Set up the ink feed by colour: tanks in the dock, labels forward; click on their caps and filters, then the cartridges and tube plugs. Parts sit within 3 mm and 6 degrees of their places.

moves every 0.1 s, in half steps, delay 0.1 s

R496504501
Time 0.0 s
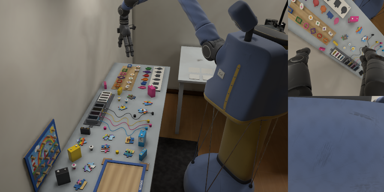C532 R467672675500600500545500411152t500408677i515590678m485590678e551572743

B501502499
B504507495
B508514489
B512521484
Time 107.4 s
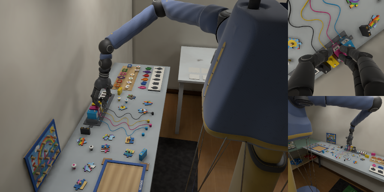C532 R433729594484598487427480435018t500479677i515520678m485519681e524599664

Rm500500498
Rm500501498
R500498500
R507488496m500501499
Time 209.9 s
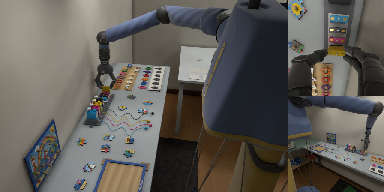C532 R433737660498600500401498515048t500465676i515535678m485534678e532611668

R497508503
R497512503501502502500
R499514503
R499514503
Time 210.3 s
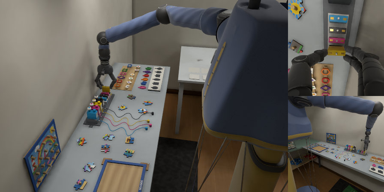C532 R433738660497600500401497515048t500465676i515535678m485534678e532611668

R499516503
R498516501
R498516501
R497516503
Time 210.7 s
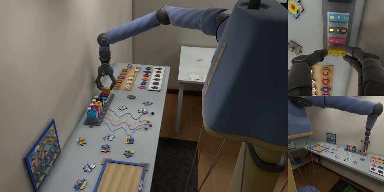C532 R433740660497600500401497516048t500465676i515535678m485534678e532612668

R497518503
R499516503
hold
hold
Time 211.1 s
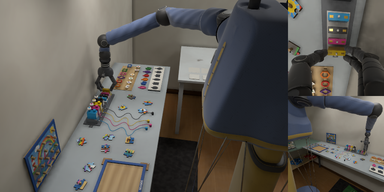C532 R433742660497600500401497516047t500465676i515535678m485534678e532613667

R496510501
R496516501t500525492i500479495m500481495
R499524503t500527491i500478494m500480494
R501536502i500478494m500480494e500504500
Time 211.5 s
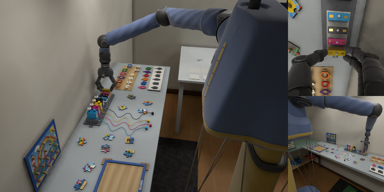C532 R433744660497600500401497516047t500465676i515535678m485534678e531614667

R503544503i500478494m500480494
R505548503
R508546504
R508546504
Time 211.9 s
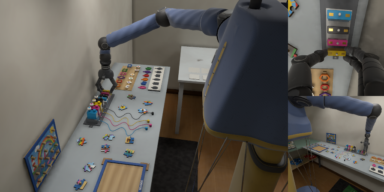C532 R433746660496600500401496516046t500466675i515536677m485534677e531615666

R506544504
R501534504
R499522503
R496512501
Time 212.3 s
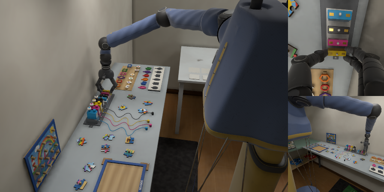C532 R433746661497600500401497516046t500466675i515536677m485534677e531615666

R496504501
R496502501
hold
hold
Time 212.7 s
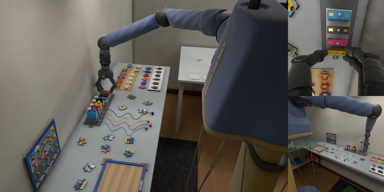C532 R433746661497600500401498516046t500465675i515535678m485533677e531615666

R500502500
hold
hold
hold
R499504503
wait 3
